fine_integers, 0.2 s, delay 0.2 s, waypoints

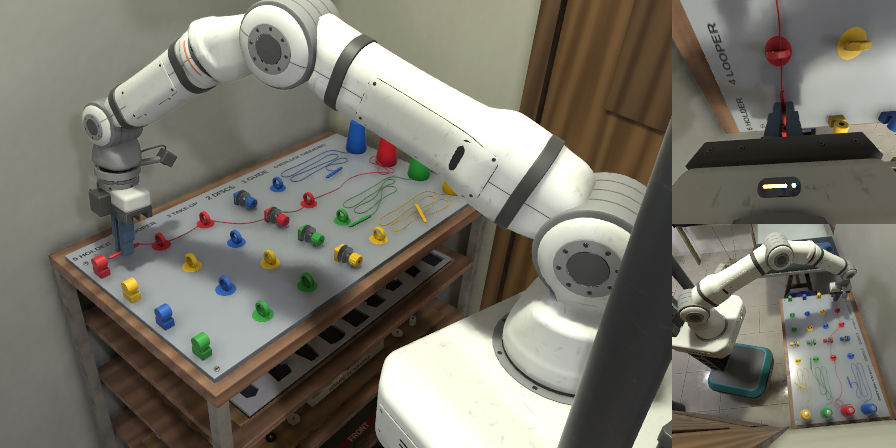R 670 354 33, -2 9 -100, -96 -27 0, 6. Base. Camera -237 520 649, 70 -46 -55, -53 -85 2
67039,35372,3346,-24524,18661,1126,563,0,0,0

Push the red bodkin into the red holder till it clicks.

66726,36751,3346,-24526,18660,1125,0,60,0,0
